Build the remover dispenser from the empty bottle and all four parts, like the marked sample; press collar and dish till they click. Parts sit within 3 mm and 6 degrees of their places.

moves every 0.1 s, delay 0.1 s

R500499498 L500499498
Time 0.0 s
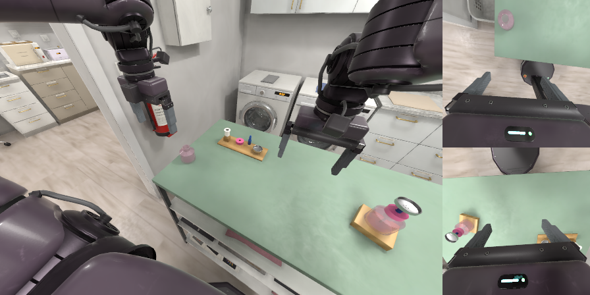C541 R553572312500600500411500546110e566489229 L456563339500600500589500454110e414498275

B500501503
B501503511
R500500499 B502505522
B503508532
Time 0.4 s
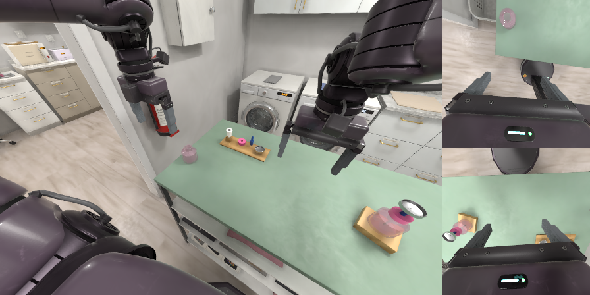C541 R553572312500600500411500546110e566489230 L455563339500600500589500454110e414498275

L499500500 B504511542
B505514551
B505516559
B505517566
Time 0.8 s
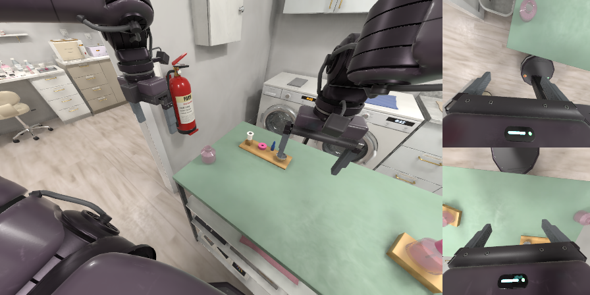C541 R553572312500600500411500546110e566489229 L455563339500600500589500454110e414498275

B506518571
B506519575
B506520577
B506521578
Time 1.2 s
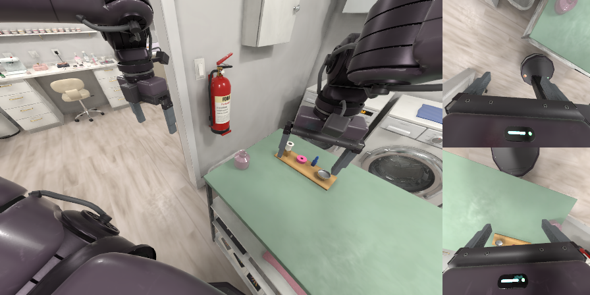C541 R553572312500600500411500546110e566489229 L455563339500600500589500454110e414498275

B506521578
B506520575
B506518571
B505517566
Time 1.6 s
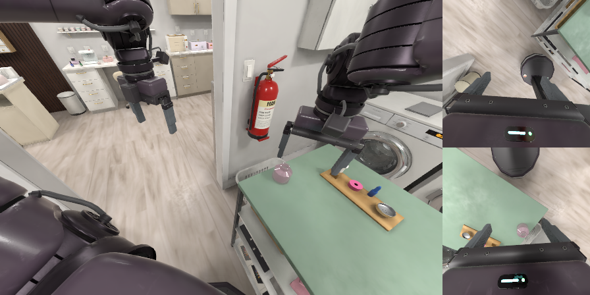C541 R553572312500600499411500546110e567489229 L456563338500600500589499454110e415498274

B505515561
B505513553
B504511544
B503509533
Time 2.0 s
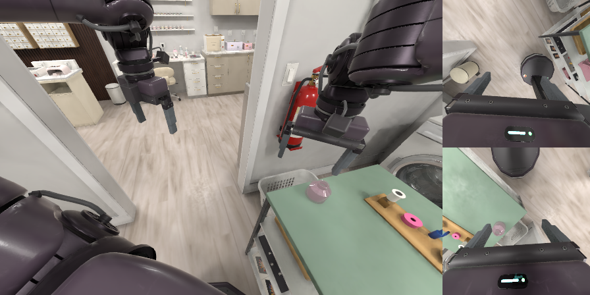C541 R553572312500600500411500546110e567489229 L456563338500600500589500454110e415498275

B502506523
B501503513
hold
hold
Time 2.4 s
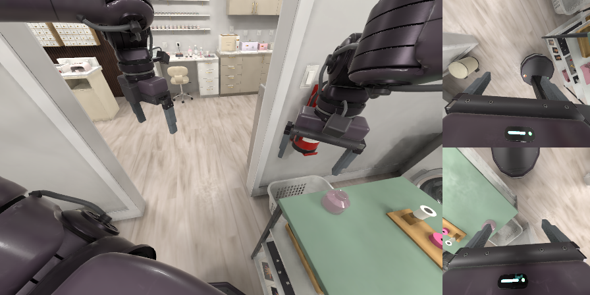C541 R553572312500600500411500546110e567489229 L456563338500600500589500454110e415498275

hold
hold
hold
hold
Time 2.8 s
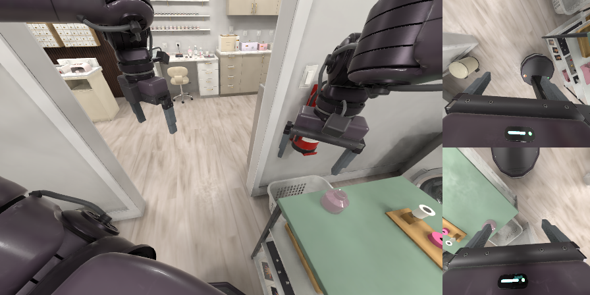C541 R553572312500600500411500546110e566489229 L456563339500600500589500454110e414498275

hold
hold
hold
R500496499e499498502 L500496499e501497502
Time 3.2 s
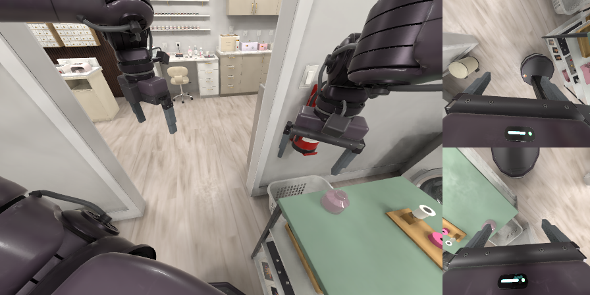C541 R553572312500600500411500546110e566489229 L456563339500600500589500454110e414498275

R500490499e499492502 L500490499e501491502
R500484498e500485502 L500484498e501484502
R501479498e500481502 L501478498e502479501
R501474498e498479501 L501473498e505476500
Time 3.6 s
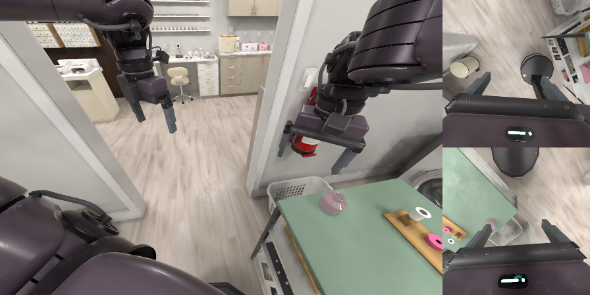C541 R553572312500600500411500546110e566489229 L456563339500600500589500454110e415498275

R501474498e498479501 L501474498e504477501
R500478498e499480502 L500478498e502479502
R500480499e499481503 L500480499e501480502
R500480499e499481503 L500480499e501480502
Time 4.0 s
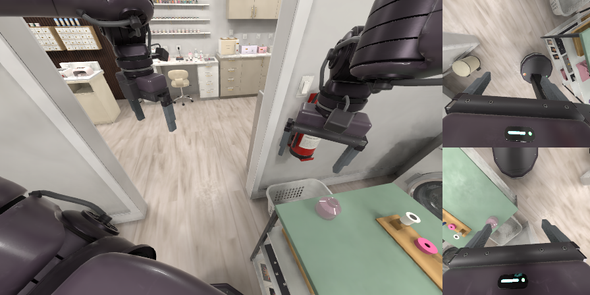C541 R553570312500600500411500546110e566489229 L455561339500600500589500454110e415497274

R500480498e500481502 L500480499e501480502
R501480498e500481502 L501480498e501480502
R501481498e500481503 L501480498e501480502
R501479498e499480502 L501479498e501480502
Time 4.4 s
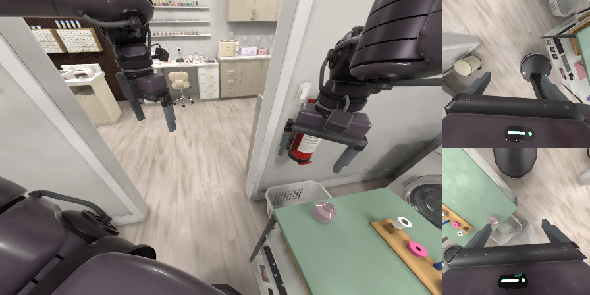C541 R553571312500600500411500546110e566489229 L456562339500600500589500454110e415497274

R500479498e499480502 L500479498e501480502
R500480498e500481503 L500479498e501480502
R500483498e501481504 L500482498e499481503
R501489498e502484505 L501488498e497485504
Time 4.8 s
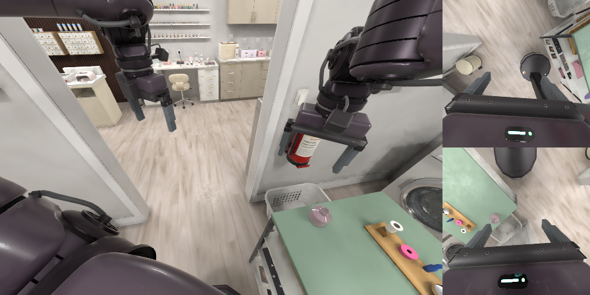C541 R553571312500600500411500546110e566489229 L455562339500600500589500454110e415497275

hold
hold
R500499499
hold
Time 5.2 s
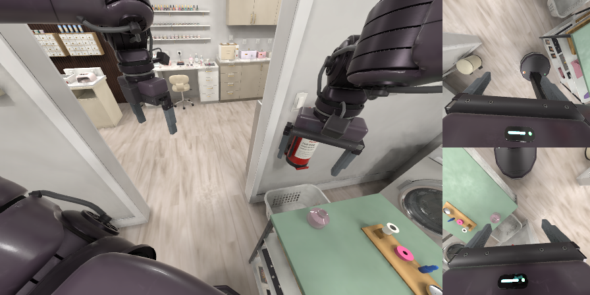C541 R553573312500600500411500546110e566489229 L456563339500600500589500454110e414498275

hold
R512506497500506500460 L500499498
R525514496500513500460
R537521495500518500460
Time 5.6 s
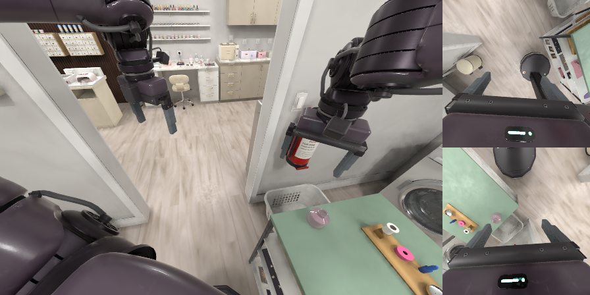C541 R556575312500600499414500552110e568489230 L456563339500600500589500454110e415498275

R544525495501522500500
R547527495501524500460e533514508
R547527494500524500466e541520510
R546527494500524500500e542524509
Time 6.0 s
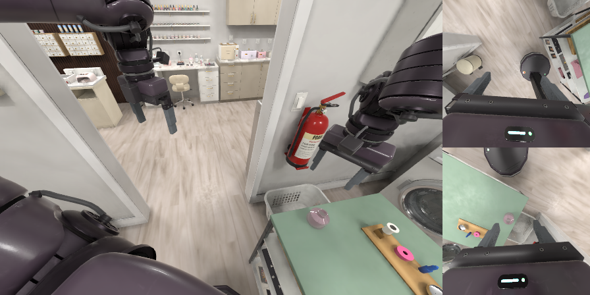C541 R575586310500600500436500577070e579493231 L456563339500600500589500454110e414498275

R546527495500524500500e539525507
R546527495500523499500e538528506
R546527494500523499500e538533505
R546527494500524500500e536536503
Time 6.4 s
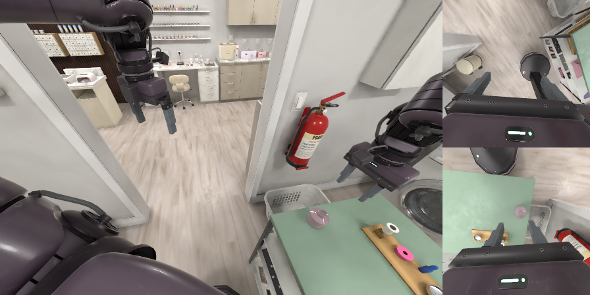C541 R598600308499600500472500596054e601508234 L455563339500600500589500454110e414498275

R547527494500524500500e529533502
R547528495500524499500e522528502
R546527495500524499500e519529503
R545527495501524499500e516527503
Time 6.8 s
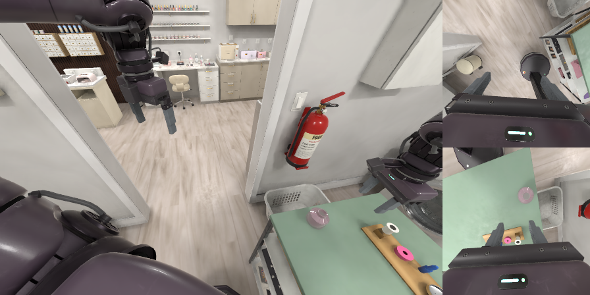C541 R616611307499600500505500600054e610518234 L455563338500600500589500454110e413498275

R545527495501523499500e512524504
R545527495500523500500e511528507
R545527495500524500500e509530510
R546527495500524499500
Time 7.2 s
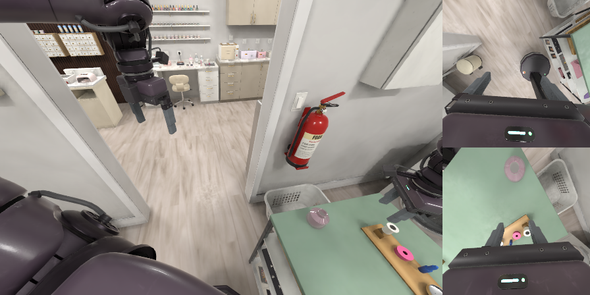C541 R639625305499600500545501590054e617533236 L455563338500600500589500454110e413498275

R545527496501523499500
R542529496501523499500e501533519
R538530496500522500500e498536521
R524528497501517500500e496531518
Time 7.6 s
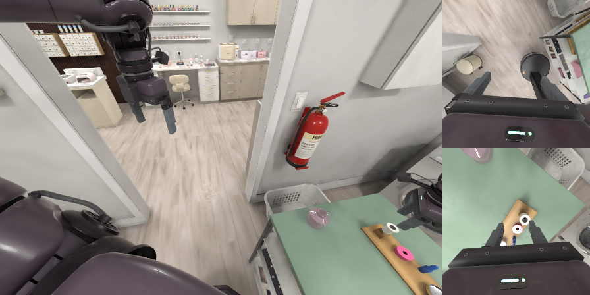C541 R658638303499600500573501568054e618547243 L455563338500600500589500454110e413498275

R510522499501510499500e496523511
R502512500500505499500
hold
hold
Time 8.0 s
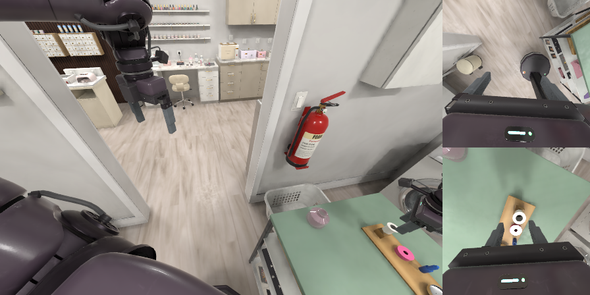C541 R661644303500600500580500561054e617552245 L455563338500600500589500454110e413498274

hold
hold
hold
R499499498
R498498497
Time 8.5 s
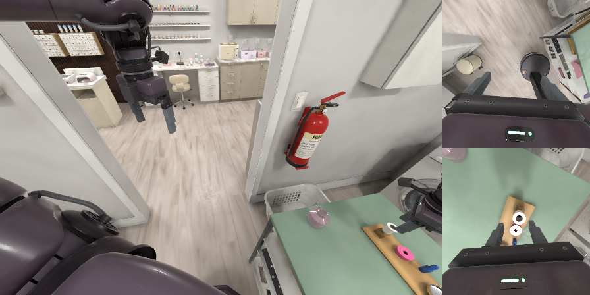C541 R661644304500600500579500561054e617552245 L455563338500600500589500454110e413498274

hold
hold
hold
hold
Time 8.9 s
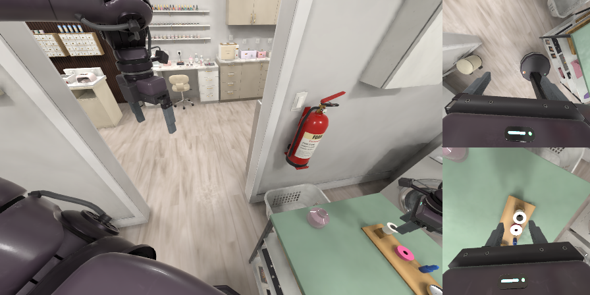C541 R660644303500600500579500561054e617552245 L455563338500600500589500454110e413498274

R502511501
R505522503
R503523503
R501517501
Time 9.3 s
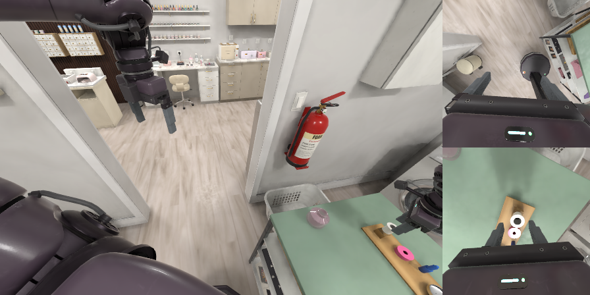C541 R662651305500600500579501561054e615558249 L455563338500600500589500454110e413498274

R500508499
R499502497
hold
R498499498501500500470
